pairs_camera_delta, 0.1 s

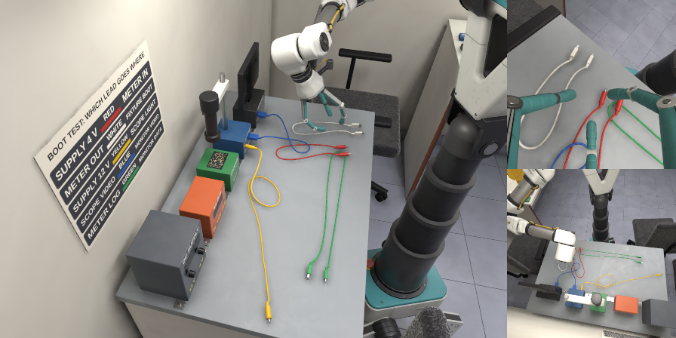R 240 -149 1183, 51 53 68, 0 79 -62, 51, tips 0 -32 200, 28 16 199, -27 16 200. Base. Camera 1635, 0 -70 -71

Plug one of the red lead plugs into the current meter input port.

position x=+11 y=+21 z=-2 rotation rx=+5.2 ry=+11.3 rz=+3.3 grip=-1 thumb thumb_x=+0 thumb_y=+0 thumb_z=+0 index index_x=+0 index_y=+0 index_z=+0 middle middle_x=+0 middle_y=+0 middle_z=+0 | base forward=+0 left=+0 turn_left=+0.0
